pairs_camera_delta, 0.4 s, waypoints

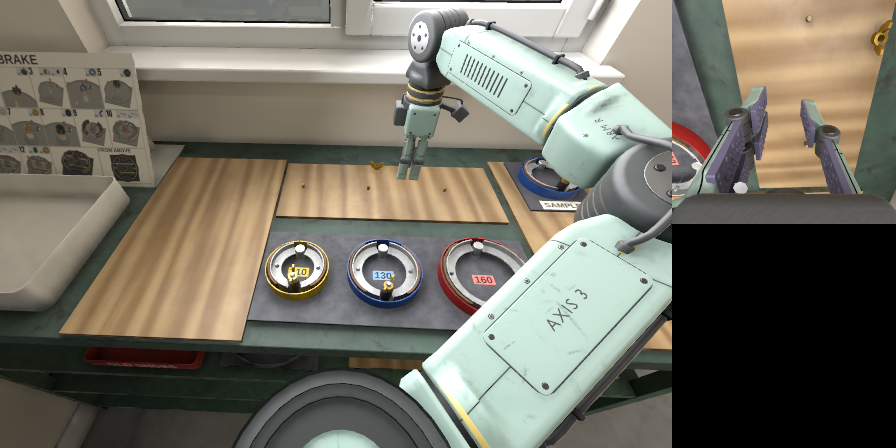R 156 -127 632, -1 67 74, 10 -74 67, 32. Base. Camera 494, 0 -67 -74

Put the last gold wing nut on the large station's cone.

position x=-45 y=-74 z=+85 rotation rx=+0.5 ry=+1.2 rz=+0.6 | base forward=+0 left=+0 turn_left=+0.0
